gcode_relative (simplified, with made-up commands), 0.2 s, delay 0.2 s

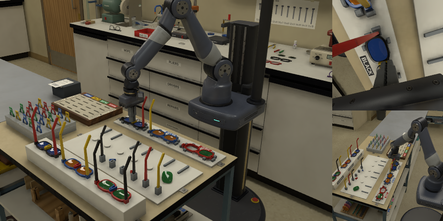R 452 -185 35, 0 0 -100, 100 -2 0, 3. Base. Camera 1452 892 730, -69 -60 -41, -66 75 1

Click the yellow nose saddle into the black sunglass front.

G91 G1 X0.6 Y0.2 Z16.6 A0.0 B0.0 C-0.2 S6.5
